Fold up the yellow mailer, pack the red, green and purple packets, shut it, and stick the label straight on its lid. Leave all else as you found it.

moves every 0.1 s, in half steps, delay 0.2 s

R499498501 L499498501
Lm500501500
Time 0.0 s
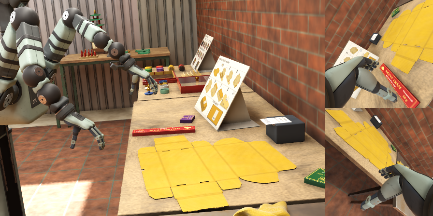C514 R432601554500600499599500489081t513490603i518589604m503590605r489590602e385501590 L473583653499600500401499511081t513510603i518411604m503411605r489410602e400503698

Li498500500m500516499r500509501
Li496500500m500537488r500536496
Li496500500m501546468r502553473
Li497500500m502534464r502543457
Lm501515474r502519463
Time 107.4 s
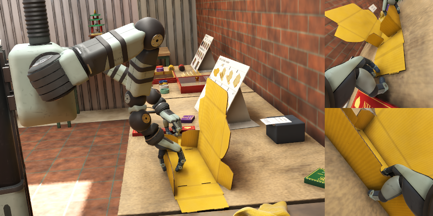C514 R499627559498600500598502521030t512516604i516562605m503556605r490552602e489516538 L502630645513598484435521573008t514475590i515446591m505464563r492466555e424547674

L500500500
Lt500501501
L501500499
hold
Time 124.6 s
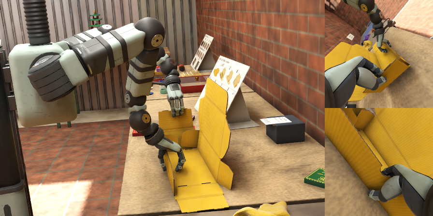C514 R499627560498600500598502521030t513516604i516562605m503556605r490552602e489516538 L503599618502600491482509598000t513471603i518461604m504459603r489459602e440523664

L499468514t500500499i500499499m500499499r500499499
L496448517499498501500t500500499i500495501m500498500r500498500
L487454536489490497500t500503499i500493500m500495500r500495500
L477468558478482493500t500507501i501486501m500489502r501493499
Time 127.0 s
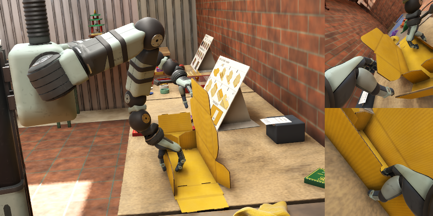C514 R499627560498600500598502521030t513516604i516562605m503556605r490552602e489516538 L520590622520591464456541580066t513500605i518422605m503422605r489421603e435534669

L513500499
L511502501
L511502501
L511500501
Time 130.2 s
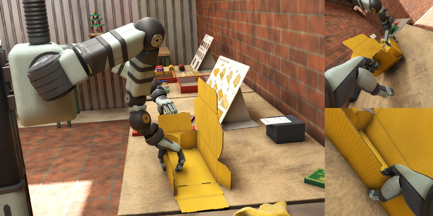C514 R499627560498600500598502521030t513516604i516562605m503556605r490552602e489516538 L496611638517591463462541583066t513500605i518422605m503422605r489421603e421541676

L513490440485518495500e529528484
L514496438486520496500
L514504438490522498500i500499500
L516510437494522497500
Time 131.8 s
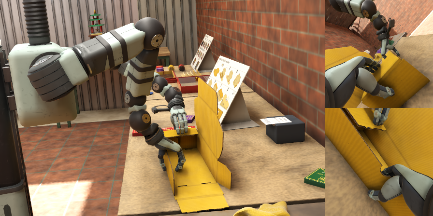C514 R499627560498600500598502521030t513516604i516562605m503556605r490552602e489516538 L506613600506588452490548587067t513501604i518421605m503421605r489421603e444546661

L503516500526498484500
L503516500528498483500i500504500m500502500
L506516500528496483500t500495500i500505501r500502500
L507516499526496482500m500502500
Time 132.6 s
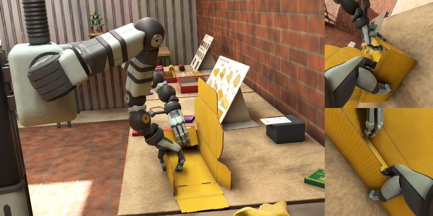C514 R499627560499600500598501521030t513516604i516562605m503556605r490552602e489516539 L508620601527596490492513599054t513492605i518426606m503426605r489428603e446537660

L504506507509498481500i500503500m500503500
L505506506508498479500t500495499i500505500m500504500r500504500
L505506506505498482500t500496500i500506500m500504500r500504500
L504504504503498489500t500496500i500506500m500504500r500504500
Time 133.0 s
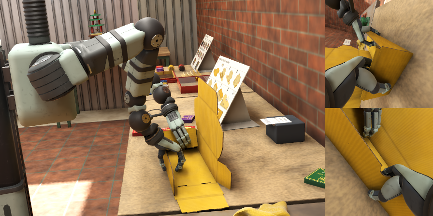C514 R499627560499600500598501521030t513516604i516562605m503556605r490552602e489516539 L509622602540592501490503599047t513487604i518428606m503428605r489431603e445536661

Lt500496500i500506500m500504500r500504500
Lt500496499i500506499m500504499r500504500
Lt500496499i500506499r500504499
Lt500495499i500507499m500503500
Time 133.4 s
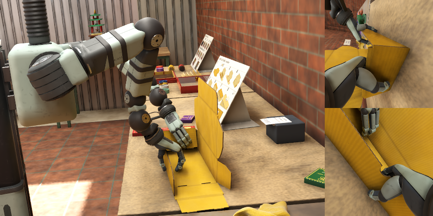C514 R499627560499600500598501521030t513516604i516562605m503556605r490552602e489516539 L510623603548588504489501599038t513483604i518431606m503433605r489436603e444537662

L500500500500500497500t500494499m500503500r500502500
L501500501500500494500t500492499i500506500m500503500r500502500
L501500501500500494500t501491499i499506500m500503500r500502500
L501500501500500492500t500490498i499507499m500503500r500502500
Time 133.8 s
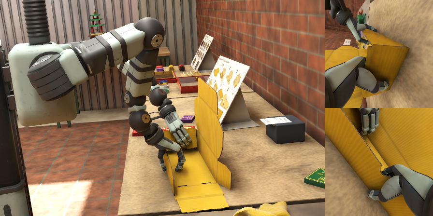C514 R499627560499600500598501521030t513516604i516562605m503556605r490552602e489516539 L510623603549587505489501599032t513481604i518436605m504437605r489440602e444537662

L503500503501500486500t500489498i499509499m500504500r500503500
L504500504502500487500t500488497i500510498m500504499r500503500
L504498507t500487497i500510498m500505499
L504498507500500497500t500487496i500512498m500505499r500502500
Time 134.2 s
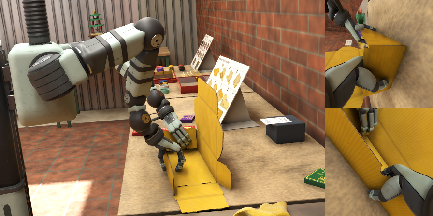C514 R499627560499600500598501521030t513516604i516562605m503556605r490552602e489516539 L510622604555584505489502599026t514477604i517438605m504440605r489442602e442538664

Lt499487496i500513498m500506499
L504498504500500500500t499486495i499514497m500507498r500502500
Lt499485495i499514497m500507498r500502500
Lt499484494i499515496m500508497r500503499
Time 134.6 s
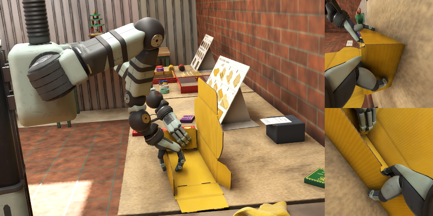C514 R499627560499600500598501521030t513516604i516562605m503556605r490552602e489516539 L510622605557582505489502599021t514474603i518439606m504441605r489445602e441538664

Lt499483494i499515496r500504499
Lt500482494i499516496
Lt500481493m500508498
Lt500479492i500517495m500509497
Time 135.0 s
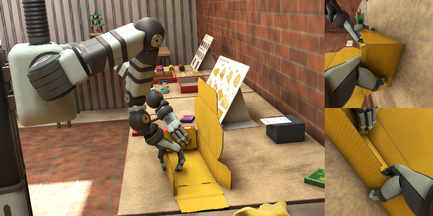C514 R499627560499600500598501521030t513516604i516562605m503556605r490552602e489516539 L510623605557582505490502599020t514473603i518440606m503443605r489446602e441538664

hold
Lt500477491i499518495m501509497r501504499
hold
Lt500476489i499519494m501510497r501504499
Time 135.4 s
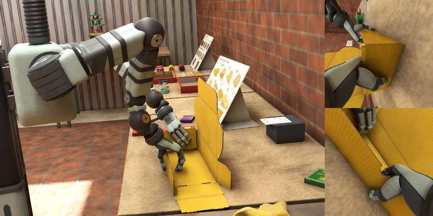C514 R499627560499600500598501521030t513516604i516562605m503556605r490552602e489516539 L510623605557582505489501599017t514472603i519442605m503444605r489446602e441538664

L504496502t501475488m500510496r500505498
Lt501473488i499520493m500511496
hold
hold
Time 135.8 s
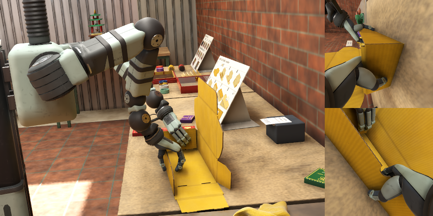C514 R499627560499600500598501521030t513516604i516562605m503556605r490552602e489516539 L510623605557582505489501599015t514471603i519443606m504445605r490447602e441538664

hold
hold
hold
hold
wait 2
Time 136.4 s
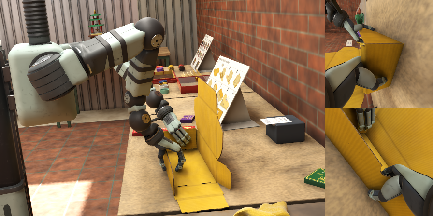C514 R499627560499600500598501521030t513516604i516562605m503556605r490552602e489516539 L510623606557582505489501599014t514471603i519444606m504445605r489448602e441538664

L506504500
L506510500
L506516500501498499500
L506522500503498500500
L504528499504498502500
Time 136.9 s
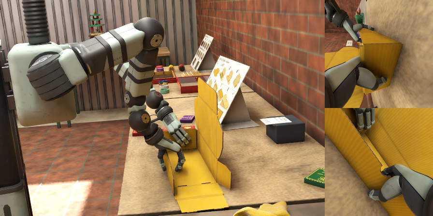C514 R499627560499600500598501521030t513516604i516562605m503556605r490552602e489516539 L510623606557582505489501599012t513470603i519446605m504447605r489448601e441539664

L504532499506496503500t505474487r501502500
L504534499506496503500
R492524500 L504538499506498503500
L503540497504500502500t505475487m500504499r500502500
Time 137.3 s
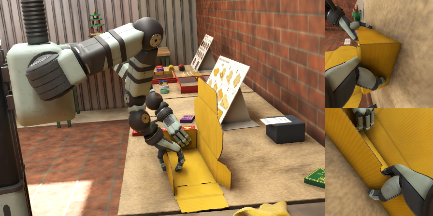C514 R498627560499600500598502521030t513516604i516563605m503556605r490552602e489516538 L511624606557581509486498599006t511469603i518451604m504451603r490450601e442539663

L503540497m500503499
hold
Li499509496r500502500
hold
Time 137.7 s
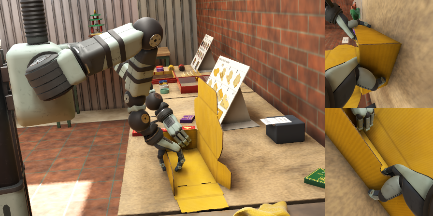C514 R498627559499600500598501521030t513517604i516563605m503556605r490552602e489516538 L511625606556582512484497599004t510469602i518454603m504452602r490452601e443539662

Lr500502499
Lr500503499
Lt506475488i499508496r500502499
L503538500t505481492i499505498m500500501r500501500
Lt504485495i500502500m500499501
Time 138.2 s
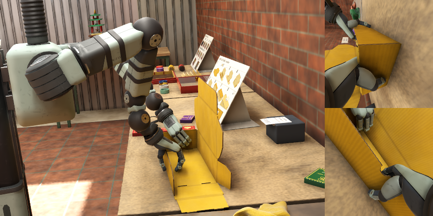C514 R498627559499600500598501521030t513517604i516563605m503556605r490552602e489516538 L511625606556582512484496599004t510470602i518454603m504453602r490453601e444539662

L503538500501502499500t504487496i500501500m500498501
Lt504488496i500499500r500500501
Lt504489497m500498501r500499500
L501536501t503489497r500499500
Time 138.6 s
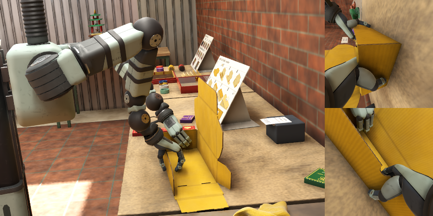C514 R498627559499600500598501521030t513517604i516563605m503556605r490552602e489516538 L511625606556582512484496599006t510471603i517454603m504452603r490453601e444539662

Lt503490497i500499500r500499500
Lt503490497i500499501m500499500
hold
Lt503491498
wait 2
L500528503497504497500t504481493i500505498m500502499r500501500
L500518506494508497500t505471486i500510495m500506497r500503499
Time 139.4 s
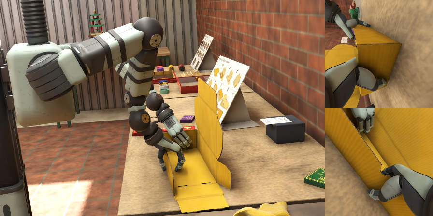C514 R498627559499600500598501521030t513517604i516563605m503556605r490552602e489516538 L511626605555582513484496599010t511473604i517451604m504449604r490452602e444539662

L501518504494508497500t505470485i500510495
R490524501 L500520503t505470485i499510496m500505498r500503499
Lt505470485
L503502500500500500500
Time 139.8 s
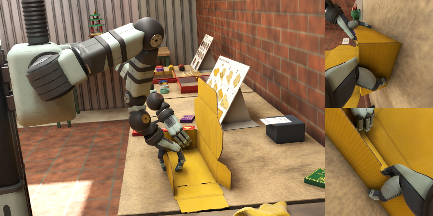C514 R499627559498600500598502521030t513516604i516563605m503556605r490552602e489516538 L511625605555583510486497599005t512472603i518455602m504454602r490454601e444539662

hold
Li501510495r501503499
hold
hold
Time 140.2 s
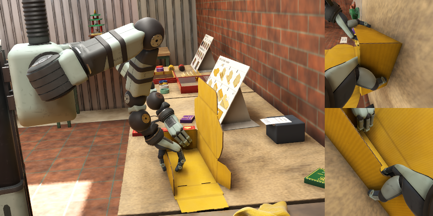C514 R499627560499600500598501521030t513516604i516562605m503556605r490552602e489516538 L511625606554583513484495599004t512471603i516455603m503454602r490454601e444538662

L501498501492508497500r500503499
L500496503486512494500
L500504500t503471486m500504499
L500514500497502497500t502471485
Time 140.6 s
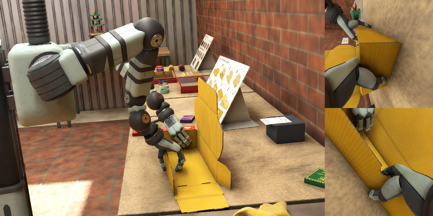C514 R499627560499600500598501521030t513516604i516562605m503556605r490552602e489516539 L511625606555583511485497599004t513471603i518455603m503454602r490454601e443538663

L500520500501500499500
L500526500501500499500
L500530500501500499500
L499534501503500497500t503470485i499509496m501502499
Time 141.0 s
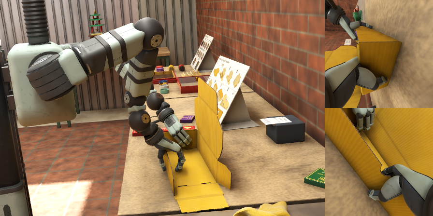C514 R499627560499600500598501521030t513516604i516562605m503556605r490552602e489516539 L511625606557582507487500599004t514471604i518455603m503454602r490454601e443539663

L499538501
L499540501501502499500
hold
hold
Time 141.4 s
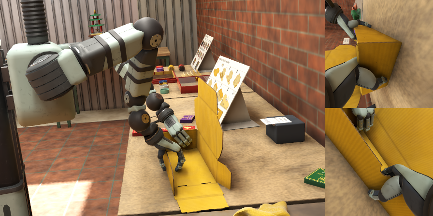C514 R498627560499600500598501521030t513516604i516563605m503556605r490552602e489516538 L511625605557582510485498599004t513471604i518456602m504454602r490454601e444539662

Lt504473487i499507497m500501499
Lt503477490i500504498m499500500r500501500
Lt502481492i500502499m500499500
Lt502483494i500501500m500499501
Lt502485495i500500501m500498501r500501500
Lt502486496r500499500
Lt502487496i500499500
Lt502487496
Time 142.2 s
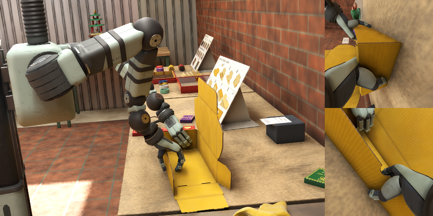C514 R498627560499600500598501521030t513516604i516563605m503556605r490552602e489516538 L511626605556582511485497599007t512472604i517454603m504452603r490454602e444539662

Lt502488497
hold
Lt502485495i500502500r500501500
L498526504496506496500t503475489i500507497m500503499r500502499
L498516504493508495500t504469484i500511495m500505498r500503499
L500508503493508495500t504469484
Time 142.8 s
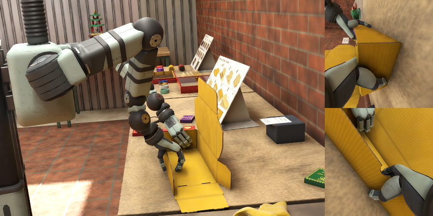C514 R498627560499600500598501521030t513516604i516563605m503556605r490552602e489516538 L511626605555583511485497599008t512473604i517454603m504452603r490453602e444539662

L499498501t504468484i499510495m500504498
L499494501r500503499
R489522499 L500492500i499511495
hold
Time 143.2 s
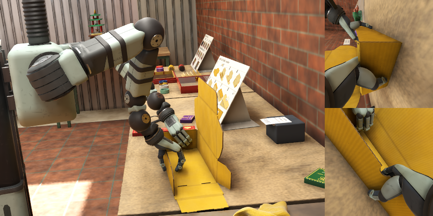C514 R499627560499600500598501521030t513516604i516562605m503556605r490552602e489516538 L511625606555583508487499599004t513472604i518455603m503454603r490454601e443538662

Lr501504498
hold
L499494499t502470485i498512494
hold
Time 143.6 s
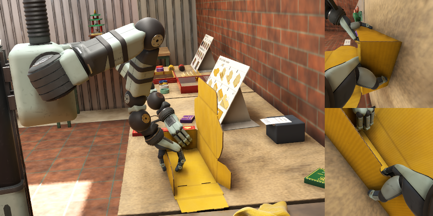C514 R499627560499600500598501521031t513516604i516562605m503556605r490552602e489516539 L511625606556583507488499599004t514471604i519454603m503454603r490454602e443538663

hold
hold
L499496499495504494500
L500498500493504495500t501470484
L500506500
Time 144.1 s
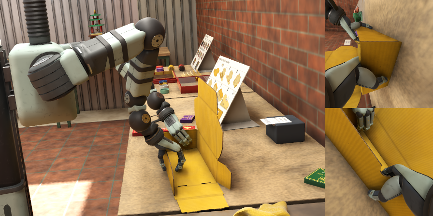C514 R499627560499600500598501521031t513516604i516562605m503556605r490552602e489516539 L511625606556583507488500599004t514471604i515455603m503454603r490454602e443538663

L499514499499502496500
L499520499502500496500
L500526500503500497500e503520497
L500530500503500497500t504469484r500503499e499526499
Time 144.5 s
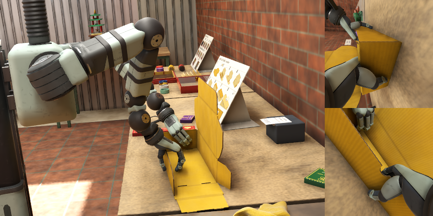C514 R498627560499600500598501521030t513516604i516563605m503556605r490552602e489516539 L511625606556582507487500599004t513471604i515455603m503454603r490454601e443538663

L499534501503500497500r500502499
R493524501 L499536501
L499538501i501510496
R490526501 L499538501501502499500
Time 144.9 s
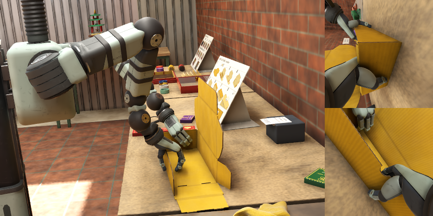C514 R498627560498600500598502521030t513516604i516563605m503556605r490552602e489516539 L512625606556582510485498599004t513471604i515456602m503455602r489454601e444539662

hold
L499538501
hold
Lt504471486i501508496m501502500
Lt503476489i501506497m500501500r500501500
R492524500 Lt502479492i501504499m500500501
L499538501t502482493i500502500
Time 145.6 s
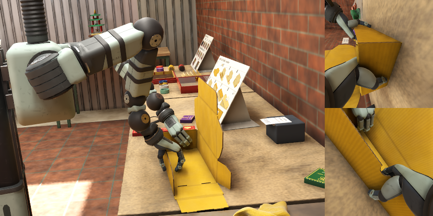C514 R498627560499600500598501521030t513516604i516563605m503556605r490552602e489516539 L512625605556582511485497599004t513472604i517456602m504454603r489454601e444539662

L499538501t502483494i500501500m500499501
Lt502485495
Lt502486495i500501499m500499500r501500500
Lt502486496
Lt502487496i501500500
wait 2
L498530504499504496500t501490497
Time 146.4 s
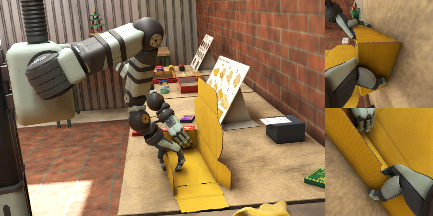C514 R498627560499600500598501521030t513516604i516563605m503556605r490552602e489516538 L512626605555583511485497599007t512473604i517454603m503453604r490454601e444539662

L497524506496506496500t500496499
L497516506495506494500t500501500i499500500
L497508506495506494500i500499500m500499500r500499500
L498502507495506494500m500498500
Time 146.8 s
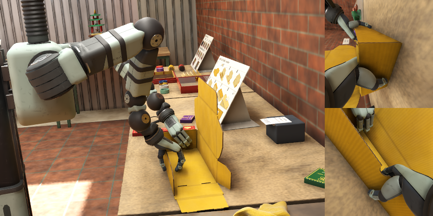C514 R499627560498600500598501521030t513516604i516563605m503556605r490552602e489516538 L511625605555583509487498599008t512474605i518454603m503453604r490454601e444539662

L497496506496504496500t500500499i500498500m500498500r500498500
L498498504t500502500i500497500m500497500r500497500
R489522499 Lt500505500i500493501m500493501r500496500
L499502501i500491501m500493501r500490500
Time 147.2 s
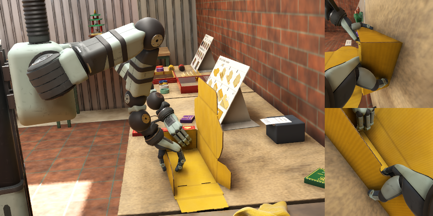C514 R499627560499600500598501521030t513516604i516562605m503556605r490552602e489516539 L511624606557582506489501599011t512475604i518451604m503451604r490452602e442539663

Li500490501m500494501r500494500
Lt500501500i500492501r499494501
hold
Li500501500
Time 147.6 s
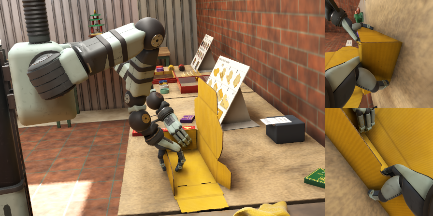C514 R499627560498600500598502521030t513516604i516562605m503556605r490552602e489516539 L511624606558582505489501599025t512480604i518441605m503443605r490444602e442539664

Lt500498500i500501500m500499501r500501500
L500502506t500495500i500504500r500505500
L497500511501500501500t500495500i500505500r500506500
L497500511t500496500i499500500r500506500
Lt500496500i500499500r500501499
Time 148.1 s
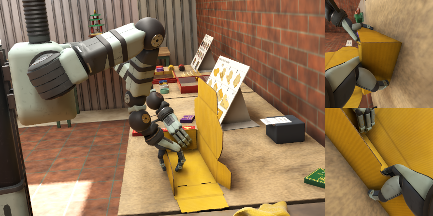C514 R499627560498600500598502521030t513516604i516562605m503556605r490552602e489516539 L511624606557582505489501599026t512479604i518439605m503441605r489442602e442539664

L500500506501500499500t500496500
Lt500496500
L501500504t500496500
Lt500496500
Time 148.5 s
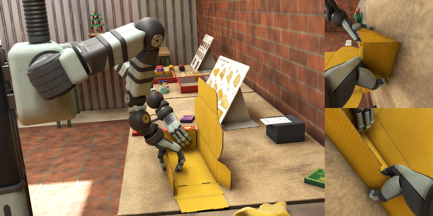C514 R499627560498600500598502521030t513516604i516562605m503556605r490552602e489516539 L510623607557582506489500599020t513473604i518440606m503441606r489444603e441538664

L501498501t500496500
Lt500496500
L500498503t500496500
L501496501t501492497i500506499m500504499
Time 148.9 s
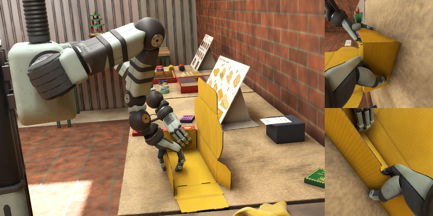C514 R499627560498600500598501521030t513516604i516562605m503556605r490552602e489516539 L510623607557582507489500599016t513469605i518439606m503441606r489443603e441537664

Lt502481490i499513496m500508497r501504499
Lt504472483i499519494m500511496r501507498
Li499514495r501506498
Lt503474485i500512496r500506498
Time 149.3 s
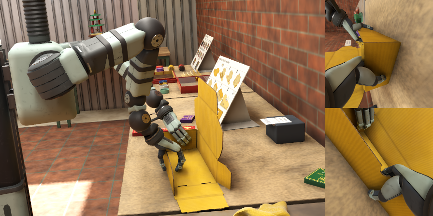C514 R499627560498600500598501521030t513516604i516562605m503556605r490552602e489516539 L510623607557582507489500599010t513465604i518442605m503442605r489444602e441537664

hold
Lm501506498
hold
L500496497
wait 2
L500504497497502500500
L500510497496502498500
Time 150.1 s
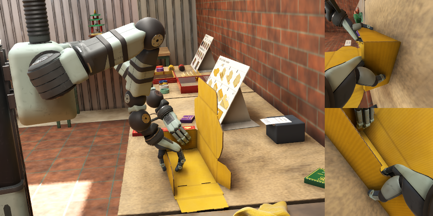C514 R499627560499600500598501521030t513516604i516562605m503556605r490552602e489516539 L511623608557582507489499599004t514463603i518447604m504446604r489446602e441537664

L497518497
L499524499501498501500t503473484m500505498
L499530499506498503500
L499536499507498502500t504473484i499512496m500506498r501503499
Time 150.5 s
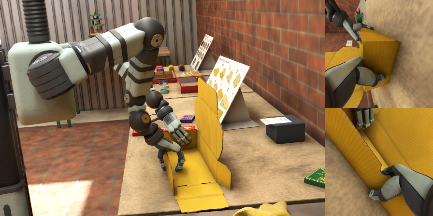C514 R498627560499600500598501521030t513516604i516563605m503556605r490552602e489516539 L511623607558581505489501599004t513463603i518448604m504447604r489447602e441538664

L499540499
L499544499506498503500
R493524501 L500546500
L500548500504500502500
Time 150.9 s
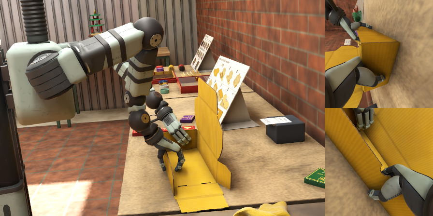C514 R498627560499600500598502521030t513517604i516563605m503556605r490552602e489516538 L511624607558581509487499599004t512464603i517448604m503448604r490447601e442538664

L499546501504500502500
hold
hold
Lt505476488i501507498m500502499
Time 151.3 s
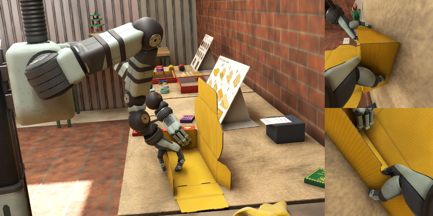C514 R498627560499600500598501521030t513517604i516563605m503556605r490552602e489516538 L511624607557582511485497599004t511465603i516450603m503449604r490448601e443538663

Lt505480491i501504499m500501500r500501500
L500542503t504482492i500503499m501500500
Lt504484493i500502499m500499500r500500501
Lt504486495i500501500
Lt504487495i501500500
